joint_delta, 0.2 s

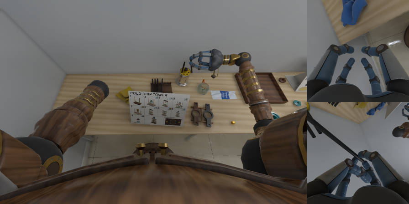R joints 74 45 -74 89 116 -75 -93, 694 -275 369, 24 94 -25, -24 31 92, 0, tips 0 34 120, 14 0 180, 0 35 179, -12 0 180. L joints 1 55 124 140 -15 -106 -35, 205 611 213, 37 31 -87, 33 -93 -19, 38, tips 0 29 179, 29 0 179, 0 -29 179, -29 0 179. Torso joints 526. Base. Camera 99 -3 950, 45 -1 -89, -2 -100 0

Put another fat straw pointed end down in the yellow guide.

R478510533426554521558500i491500495m500500500r508500496 L500500501499501501500500t500500500i500500500m500500500r500500500 T501
